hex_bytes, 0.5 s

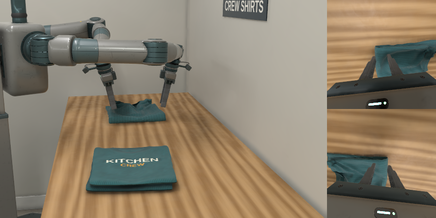R -1 475 1915, -21 98 4, 8 6 -100, 46. L -241 475 1873, 18 98 11, -26 -6 96, 44. Base. Camera 564, 0 26 97, 100 0 0

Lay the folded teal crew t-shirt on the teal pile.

80F82B82E8057F375DA448137CC8257EF7FB88BA88800800800
